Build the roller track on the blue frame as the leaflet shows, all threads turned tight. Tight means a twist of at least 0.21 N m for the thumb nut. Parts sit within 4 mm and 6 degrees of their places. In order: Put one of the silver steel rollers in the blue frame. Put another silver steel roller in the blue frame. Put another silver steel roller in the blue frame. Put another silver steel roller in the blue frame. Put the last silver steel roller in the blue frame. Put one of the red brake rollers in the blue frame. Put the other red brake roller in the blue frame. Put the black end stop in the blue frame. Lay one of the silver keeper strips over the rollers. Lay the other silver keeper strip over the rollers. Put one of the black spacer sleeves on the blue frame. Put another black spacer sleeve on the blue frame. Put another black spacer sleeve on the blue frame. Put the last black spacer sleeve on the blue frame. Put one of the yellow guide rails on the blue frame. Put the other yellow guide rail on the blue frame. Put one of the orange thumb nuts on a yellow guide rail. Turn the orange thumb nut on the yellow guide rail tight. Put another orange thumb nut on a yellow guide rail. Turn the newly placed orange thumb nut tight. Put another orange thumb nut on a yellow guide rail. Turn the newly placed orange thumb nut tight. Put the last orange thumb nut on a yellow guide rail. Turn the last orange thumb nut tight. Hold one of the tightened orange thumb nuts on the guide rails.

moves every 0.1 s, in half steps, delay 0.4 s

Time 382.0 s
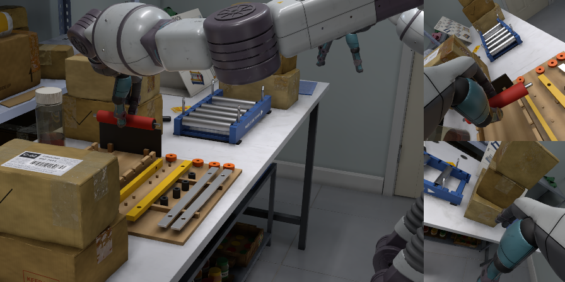C520 R615610756500600500419500559119t521486652i530630654m506630655e725600687 L457614610499600499467499406012t521465653i523421655m509444579e518546504

L573492591500502500500e485508542
L567496597e482510554
L561498601e482510562
L553492603e482506571
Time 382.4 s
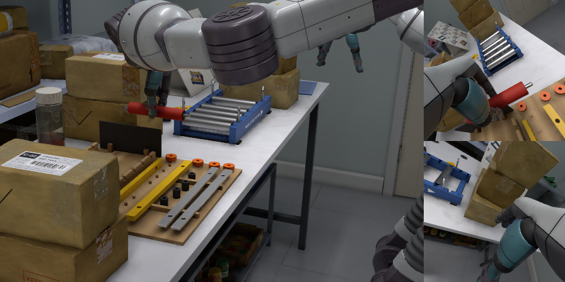C520 R615610756500600500419500559119t521486652i530630654m506630655e725600687 L476613629499600500467499406012t521465653i523421655m509444578e517548509

L552494605503502499500e482508576
L549498606e483510581
L549500606e485508587
L547496607e488504590
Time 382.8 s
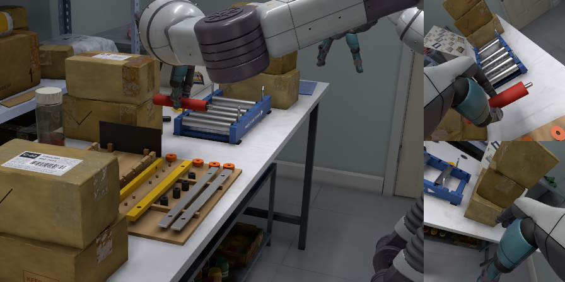C520 R615610756500600500419500559119t521486652i530630654m506630655e725600687 L488612646499600499466499406012t521465653i523421655m509444578e514549518

L546500609e492506595
L544498608e496506597
L544498608e499504598
L544500608e503504600
